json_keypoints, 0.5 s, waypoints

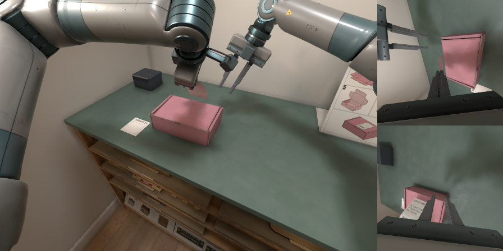R 708 -5 145, -1 35 -94, -19 -92 -34, 32. L 617 107 198, 69 11 -71, -72 17 -67, 0. Base. Head 12 40. Camera 139 18 423, 74 16 -65, 21 -98 0
{"right": {"points": [709.6, -47.5, 256.8, 713.4, 18.7, 153.5, 703.3, -29.1, 135.6]}, "left": {"points": [534.5, 93.8, 283.4, 610.1, 108.3, 190.8, 624.7, 104.8, 204.4]}, "base": [0.0, 0.0, 0.000], "head": [0.211, 0.700]}

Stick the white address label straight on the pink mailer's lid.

{"right": {"points": [702.5, 65.9, 256.3, 694.8, 102.1, 139.2, 683.2, 51.5, 135.8]}, "left": {"points": [517.7, 97.9, 231.7, 592.5, 112.9, 138.5, 607.1, 109.6, 151.8]}, "base": [-0.1, -0.1, 0.000]}
